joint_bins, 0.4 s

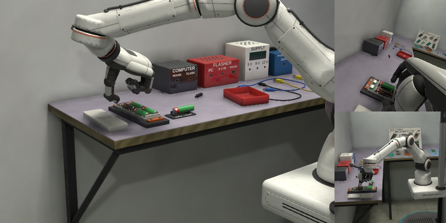R joints -46 37 68 -84 123 105, 610 301 62, 33 -14 -93, -7 -99 12, 31, tips 22 28 165, 23 99 157, 9 62 105, -14 57 94, -31 55 84. Torso joints 346. Camera -713 1162 471, 77 -58 -28, -61 -80 0

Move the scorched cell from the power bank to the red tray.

128 136 122 114 142 113 27 130 137 124 129 122 128 128 128 128 128 128 128 128 128 128 128
